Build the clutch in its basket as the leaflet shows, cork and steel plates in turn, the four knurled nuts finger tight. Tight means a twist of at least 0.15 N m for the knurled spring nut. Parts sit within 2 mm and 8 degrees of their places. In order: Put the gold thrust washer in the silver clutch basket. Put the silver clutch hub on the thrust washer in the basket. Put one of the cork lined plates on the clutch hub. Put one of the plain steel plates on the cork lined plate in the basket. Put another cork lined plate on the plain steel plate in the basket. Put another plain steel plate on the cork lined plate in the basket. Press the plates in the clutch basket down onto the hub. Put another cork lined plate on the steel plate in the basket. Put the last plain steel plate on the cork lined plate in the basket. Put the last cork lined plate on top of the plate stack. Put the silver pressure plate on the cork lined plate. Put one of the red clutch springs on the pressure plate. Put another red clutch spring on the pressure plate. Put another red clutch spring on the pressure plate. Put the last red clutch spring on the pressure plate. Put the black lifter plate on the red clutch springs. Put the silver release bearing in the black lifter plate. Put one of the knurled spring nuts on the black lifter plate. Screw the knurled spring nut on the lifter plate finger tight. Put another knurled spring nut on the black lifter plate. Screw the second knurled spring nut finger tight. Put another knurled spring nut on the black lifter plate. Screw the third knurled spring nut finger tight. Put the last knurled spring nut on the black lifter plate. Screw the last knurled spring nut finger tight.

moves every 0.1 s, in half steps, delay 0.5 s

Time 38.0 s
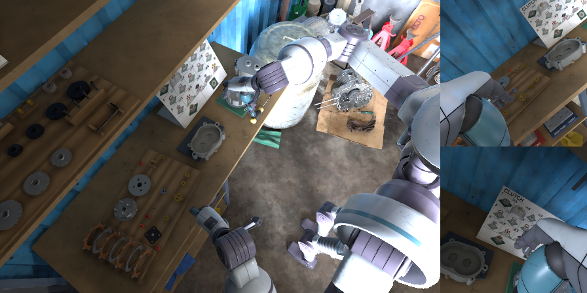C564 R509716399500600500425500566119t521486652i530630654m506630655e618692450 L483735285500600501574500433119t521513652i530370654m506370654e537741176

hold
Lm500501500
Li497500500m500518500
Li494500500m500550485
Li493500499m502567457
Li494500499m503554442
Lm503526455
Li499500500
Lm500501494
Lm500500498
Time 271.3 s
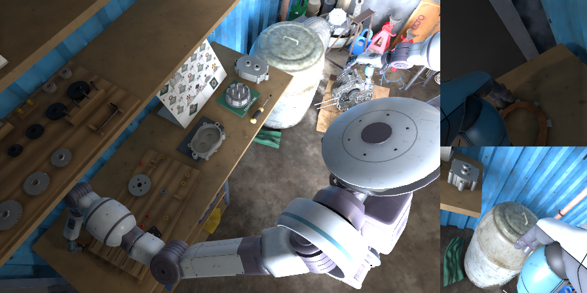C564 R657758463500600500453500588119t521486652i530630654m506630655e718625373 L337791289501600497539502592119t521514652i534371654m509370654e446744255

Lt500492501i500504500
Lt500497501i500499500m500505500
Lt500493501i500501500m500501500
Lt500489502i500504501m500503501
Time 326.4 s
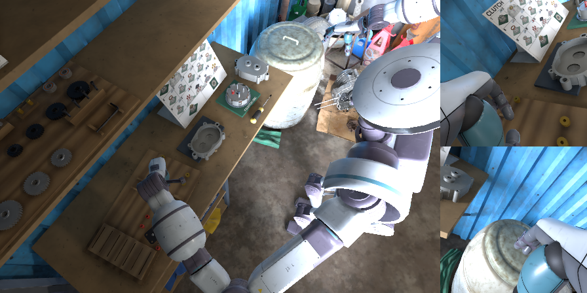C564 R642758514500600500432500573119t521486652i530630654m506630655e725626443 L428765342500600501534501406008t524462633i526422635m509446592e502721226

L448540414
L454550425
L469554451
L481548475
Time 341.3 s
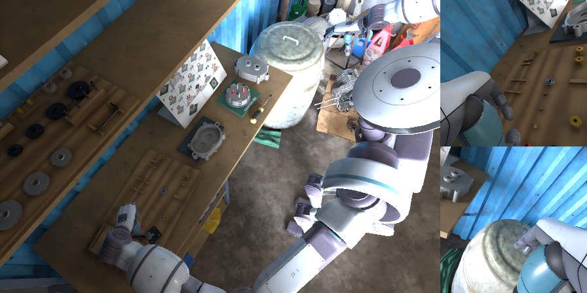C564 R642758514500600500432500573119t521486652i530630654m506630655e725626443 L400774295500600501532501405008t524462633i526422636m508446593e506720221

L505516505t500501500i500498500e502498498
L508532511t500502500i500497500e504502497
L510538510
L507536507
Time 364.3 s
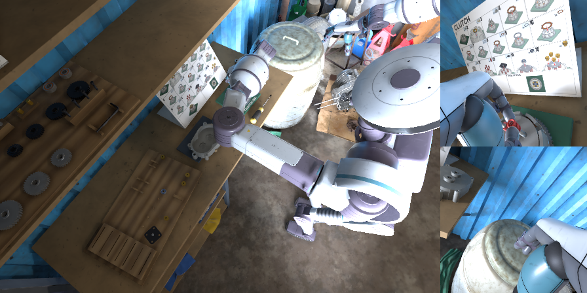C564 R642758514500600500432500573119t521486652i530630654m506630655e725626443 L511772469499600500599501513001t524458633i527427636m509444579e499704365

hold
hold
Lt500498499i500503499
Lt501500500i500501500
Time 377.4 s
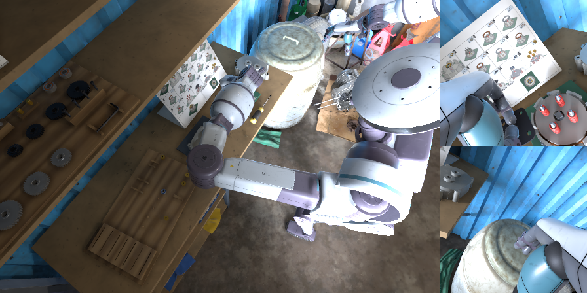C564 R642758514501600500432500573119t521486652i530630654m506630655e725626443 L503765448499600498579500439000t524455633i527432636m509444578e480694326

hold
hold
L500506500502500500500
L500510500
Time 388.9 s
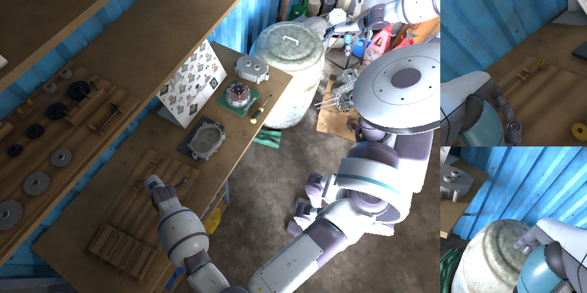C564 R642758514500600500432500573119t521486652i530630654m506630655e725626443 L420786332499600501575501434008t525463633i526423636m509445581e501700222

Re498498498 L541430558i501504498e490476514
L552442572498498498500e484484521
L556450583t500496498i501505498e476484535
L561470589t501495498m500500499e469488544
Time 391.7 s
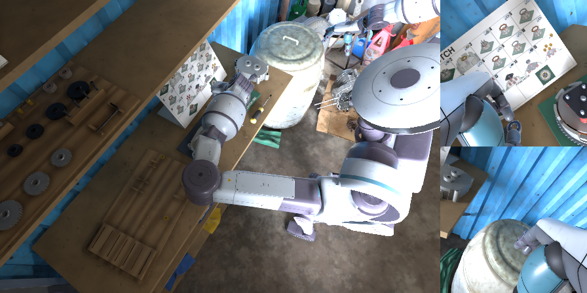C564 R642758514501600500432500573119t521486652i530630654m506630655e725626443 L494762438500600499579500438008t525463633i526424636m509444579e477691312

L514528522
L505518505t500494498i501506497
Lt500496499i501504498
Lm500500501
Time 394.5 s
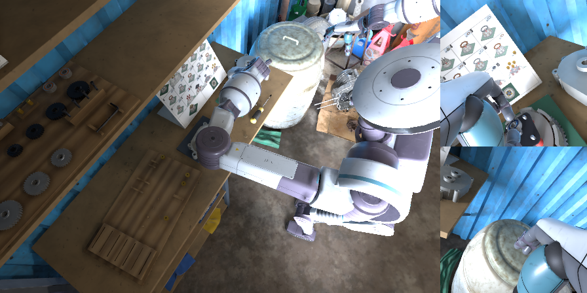C564 R642758514500600500432500573119t521486652i530630654m506630655e725625443 L511770463499600500579501439008t525462633i527424636m509445580e485697341

L498516498
L498518498
L500516500
L500510500
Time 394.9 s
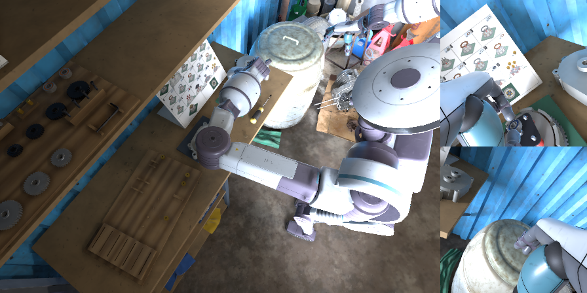C564 R642758514500600500432500573119t521486652i530630654m506630655e725625443 L511770463499600500579501439008t524462633i527424636m509444581e485697341

Lt501496499m500500501
Lt501495498m500501500
Lt501494498i501505498m500500499
L500504500t501493498i501506498
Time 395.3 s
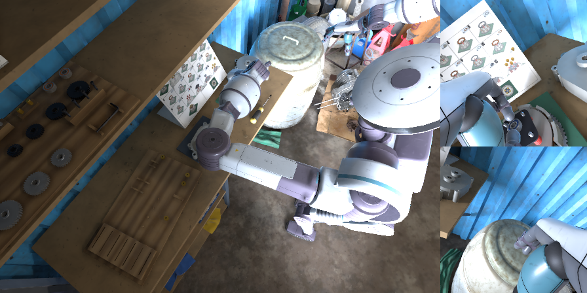C564 R642758514500600500432500573119t521486652i530630654m506630655e725625443 L511774462499600500579501439008t524463633i527424636m509444581e485699341

L500496500t501493498m500499498
L500488500i501507497
L500480502t501495498i501506497e500482502
L502478500t500498499i500505497
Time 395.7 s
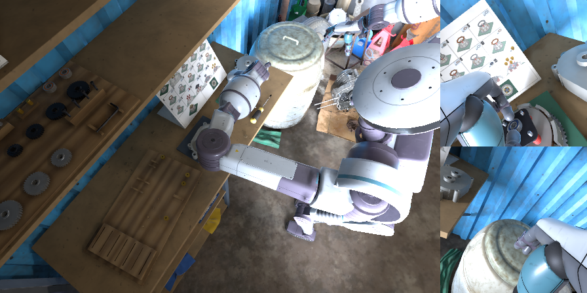C564 R642758514500600500432500573119t521486652i530630654m506630655e725625443 L511774462499600501579501439008t524463634i527424635m509445581e485700341

L502486500t500498500i500504498m500500501
Lm500501502
hold
hold
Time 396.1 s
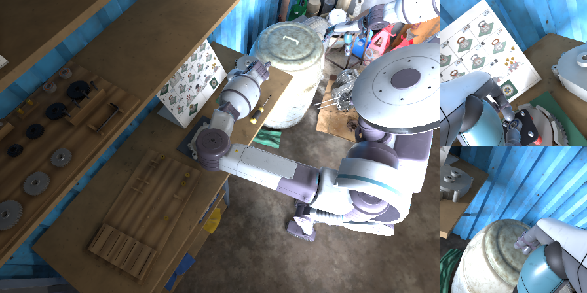C564 R642758514500600500432500573119t521486652i530630654m506630655e725625443 L511773462499600500579501439007t525461633i527424636m509444579e485699341

L498506500
L498510500
L498514498
L498514500
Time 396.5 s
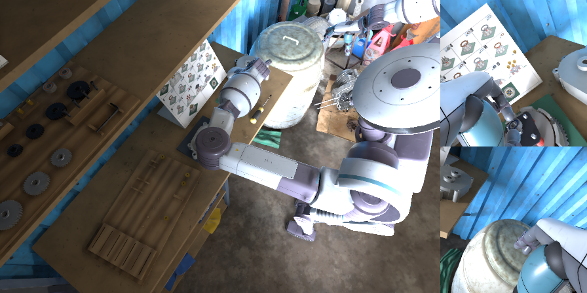C564 R642758514500600500432500573119t521486652i530630654m506630655e725625443 L511770462499600500579501439008t525462633i526424636m509444580e485697341

L500516500
L502514500
L502510500
Li501504498m500500501
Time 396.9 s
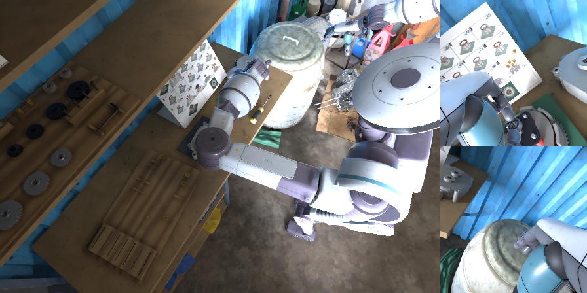C564 R642758514500600500432500573119t521486652i530630654m506630655e725625443 L511771462499600500579501439007t525462634i526424636m509445581e485698341

Lt501496499m500499500
L500506500i501505498m500499499
L500504500t501494498i501506497
L500496500i501507497m500500498
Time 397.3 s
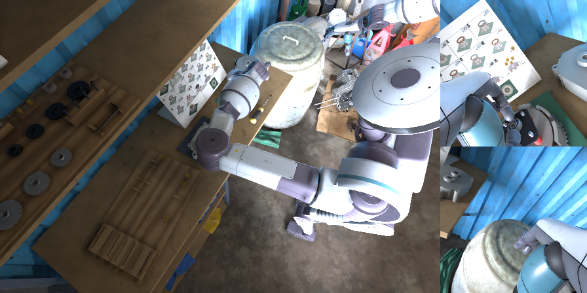C564 R642758514500600500432500573119t521486652i530630654m506630655e725625443 L510774462499600500579501439007t525462634i526424635m509445581e485699341

L500488500t501493498
L500480500t500495498i501506497e500482500
L502478500t500497499i501504498
L502484500t500498500m500500501
Lm500500502
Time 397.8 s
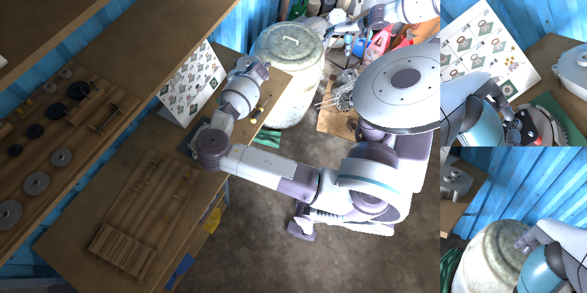C564 R642758514500600500432500573119t521486652i530630654m506630655e725625443 L510774462499600501579501439008t525462633i527424635m509444580e485700341

L498500500
hold
hold
hold
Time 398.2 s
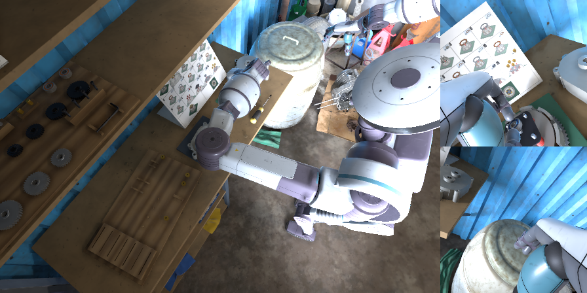C564 R642758514500600500432500573119t521486652i530630654m506630655e725625443 L510771462499600500579501439007t525462633i526424635m509444579e485697341

L500506498
L498514498
L498518498
L498516500
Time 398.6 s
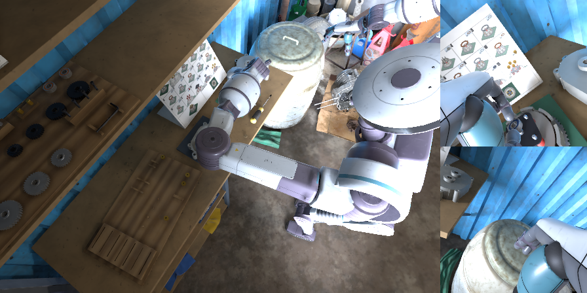C564 R642758514500600500432500573119t521486652i530630654m506630655e725626443 L511770462499600500579501439008t524462634i527424635m509444581e485697341

L500516500
L502516500
L502512500
Lt501496499
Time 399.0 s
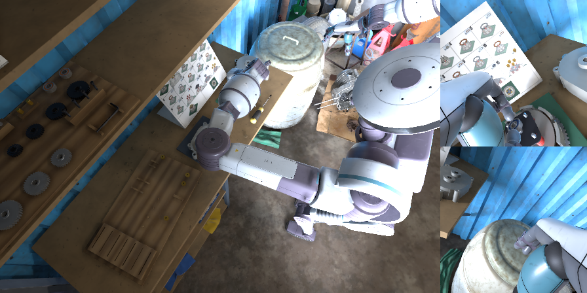C564 R642758514500600500432500573119t521486652i530630654m506630655e725626443 L510771462499600500579501439008t524462634i527424635m509444581e485698340

Lm500500499
Lt501495498i501505498
L500506500t501493498i501506498
L500500500i501507498m500500499
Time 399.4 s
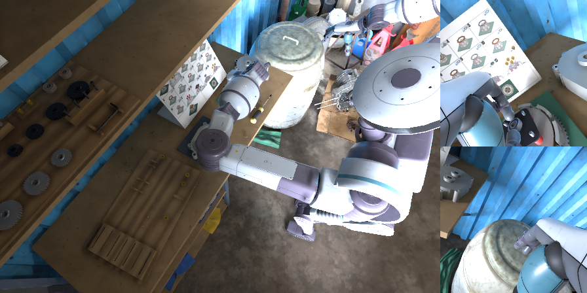C564 R642758514500600500432500573119t521486652i530630654m506630655e725626443 L510774462499600501579501439008t524463634i527424635m509444581e485700340

L500490500t501493498e500488502
L500482500m500500499e500482502
L500478500t501495498i501506497
L502486500t500498499i500504497
L500494500t500499500i500504498m500500501
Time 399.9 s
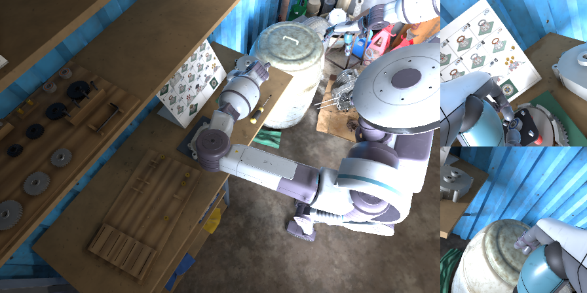C564 R642758514500600500432500573119t521486652i530630654m506630655e725626443 L510774462499600501579501439008t525462633i527424634m509444580e485700340

hold
Lm500501502
hold
L500506498
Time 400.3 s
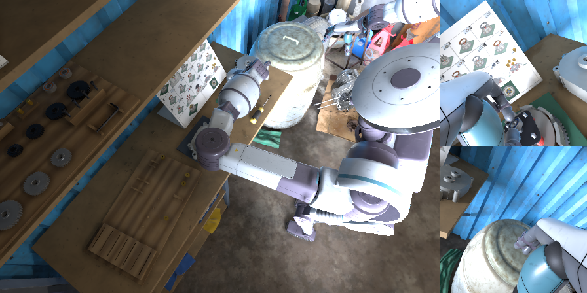C564 R642758514500600500432500573119t521486652i530630654m506630655e725625443 L510772462499600500579501439007t525461633i527424636m509444579e485697340

L498512498
L498516498
L498514500
L500516500
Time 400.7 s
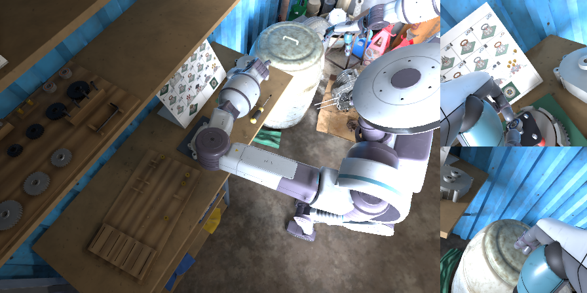C564 R642758514500600500432500573119t521486652i530630654m506630655e725626443 L510771462499600500579501439007t525462633i526424635m509444580e485697340

L502516500
Lt501497499m500500501
Lt501496499m500499500
L500510500t501495498i501505498m500499499
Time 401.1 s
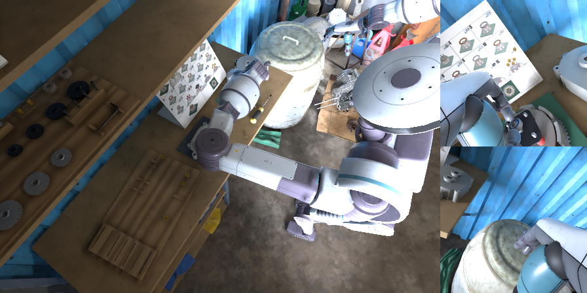C564 R642758514500600500432500573119t521486652i530630654m506630655e725626443 L510773462499600500579501439007t525462634i526424635m509445581e485698340

Lt501494498m500499498
Lt501493498i501506498
L500500500
L500492500m500500499
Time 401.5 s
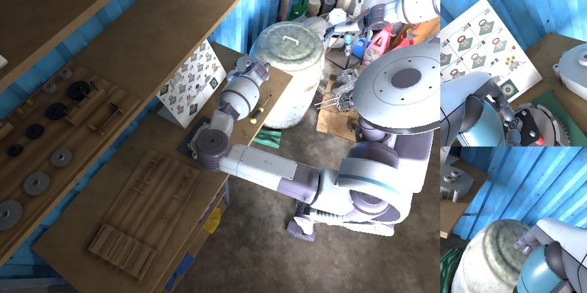C564 R642758514500600500432500573119t521486652i530630654m506630655e725626443 L510774462499600501579501439007t525463633i527424635m509445581e485700340

L500484500i501507497e500484502
L500478500t500497499i501505497
L502484500t500499500i501504498
Lm500500501
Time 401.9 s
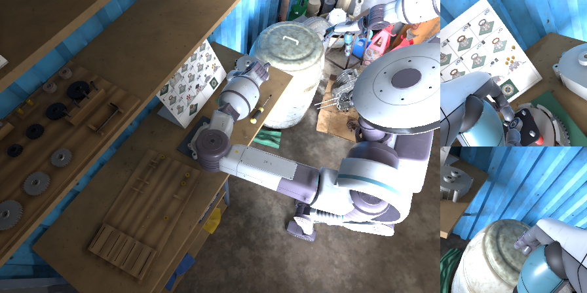C564 R642758514500600500432500573119t521486652i530630654m506630655e725626443 L510774462499600501579501439008t525462633i527424634m509444580e485700340

Lm500501502
hold
hold
L497492496
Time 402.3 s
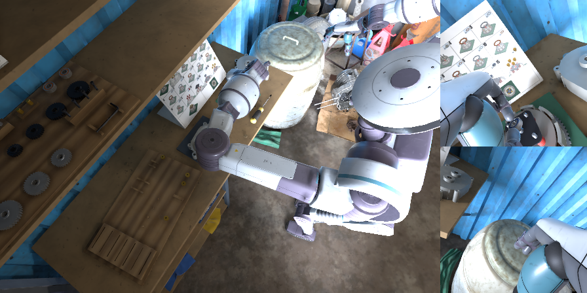C564 R642758514500600500432500573119t521486652i530630654m506630655e725625443 L510772462499600500579501439007t525461633i526424635m509444579e485698340

L495486493
L487488482
L477496472
L464500460e484494454
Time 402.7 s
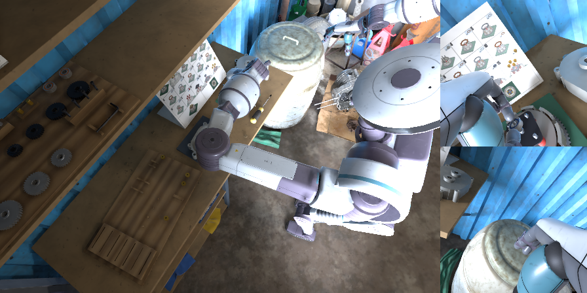C564 R642758514500600500432500573119t521486652i530630654m506630655e725625443 L510771462499600500579501439007t525462633i527424635m509445580e485697340

L459500453500500498500e482492444
L456500449e483494442
L456500447e485496440
L456500447e484498436
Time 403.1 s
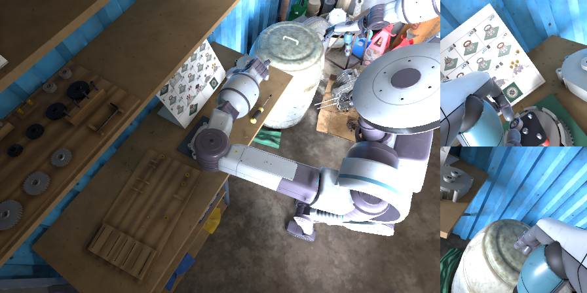C564 R642758514500600500432500573119t521486652i530630654m506630655e725625443 L509769460499600500579501439007t525462633i527424635m509445581e484696338

L456502447e487498437
L456512449e489504441
L459520455e493508448
L472538467e495520464
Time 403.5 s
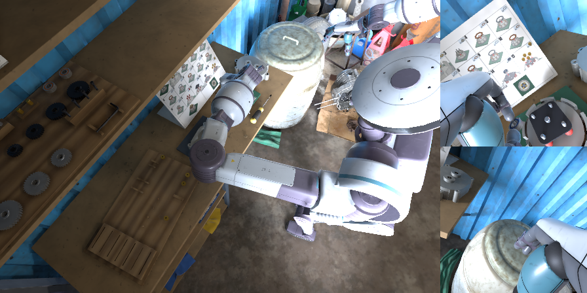C564 R642758514500600500432500573119t521486652i530630654m506630655e725625443 L501769451499600500579501439007t525462633i527424635m509445581e480695327

L482548479e498526480
L492556491t500497499m500500501e499528494
L495556497
L500556498
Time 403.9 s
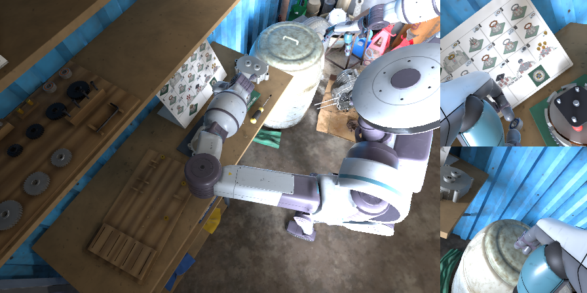C564 R642758514500600500432500573119t521486652i530630654m506630655e725625443 L492770440499600500579501439007t525462633i527424635m509445581e478695314

L498550500
L500542500
L502532500e503514506
L500520500
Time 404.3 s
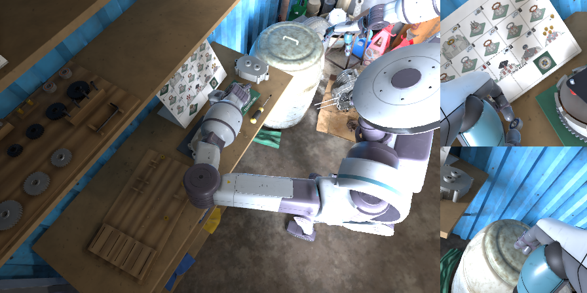C564 R642758514500600500432500573119t521486652i530630654m506630655e725625443 L487779435500600500579500439007t525462633i527424635m509445581e477700309

L500516500
L500516500
L500512500
L500506500
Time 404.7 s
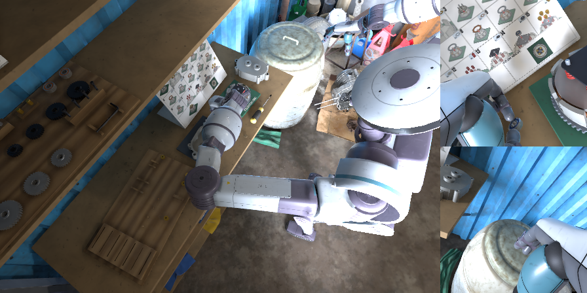C564 R642758514500600500432500573119t521486652i530630654m506630655e724625443 L487788435500600500579500439007t525462633i527424635m509445582e477707310

hold
hold
Lt500498500i500502499
Lt500499500i500501500
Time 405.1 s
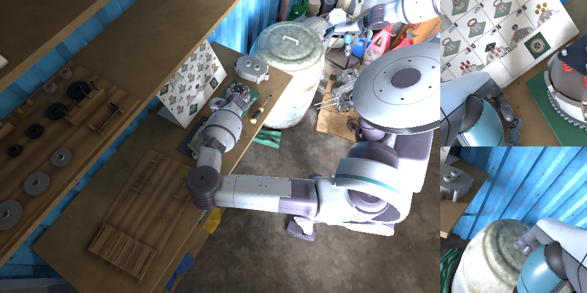C564 R642758514500600500432500573119t521486652i530630654m506630655e725626443 L487793435500600500579500439007t525462633i527424635m509445582e478708310

Lt500501500i500499500
hold
Lt500501500i500499500
Lt500502500i500498500
Lt500504500i499497500
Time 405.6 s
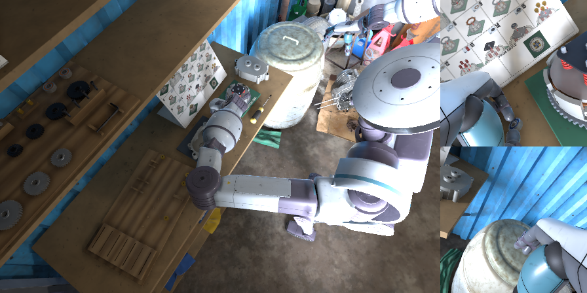C564 R642758514500600500432500573119t521486652i530630654m506630655e725625443 L487794435500600500579500439007t525462633i527424635m509445582e478709310

Lt500507500i499493500m500501504
Lt500505500i499493500m500500507
Lt500502500m500500508
Lm500500507
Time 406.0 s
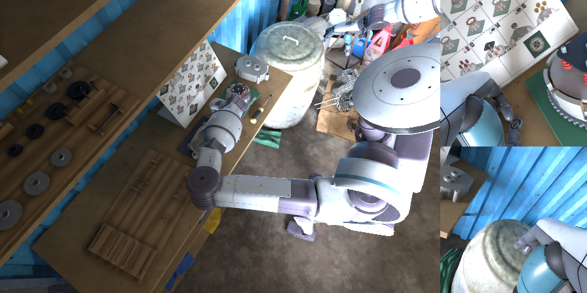C564 R642758514500600500432500573119t521486652i530630654m506630655e725625443 L487794435500600500579500439008t524463633i527423635m509445582e478709310

hold
hold
L500492500m500500501
L500484500
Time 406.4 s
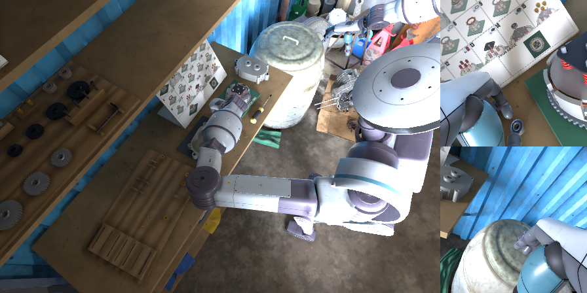C564 R642758514500600500432500573119t521486652i530630654m506630655e725625443 L487794435500600500579500439017t524469633i526417636m509446585e478709310

L502474498
L501472494
L500468490e496474491
L502472489e496474489
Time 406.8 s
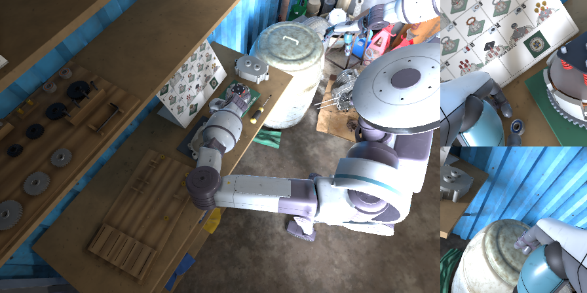C564 R642758514500600500432500573119t521486652i530630654m506630655e725625443 L487794435500600500579500439018t524468633i525415636m509446592e478709310

L503482493e499486492
L502494498
L500500500
hold
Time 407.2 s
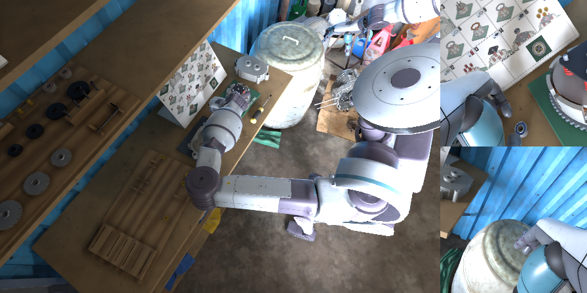C564 R642758514500600500432500573119t521486652i530630654m506630655e725625443 L487789435500600500579501439018t524469633i525415636m509446592e477707309

L500502502
L501514508500502500500
L504530511
L504538513
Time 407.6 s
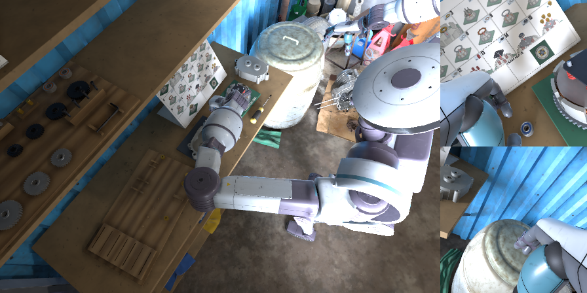C564 R642758514500600500432500573119t521486652i530630654m506630655e725626443 L488785433500600500579500439018t524469633i525415636m509446592e477703308

L504534509
L501530506
L500524502e501510506
L500516500
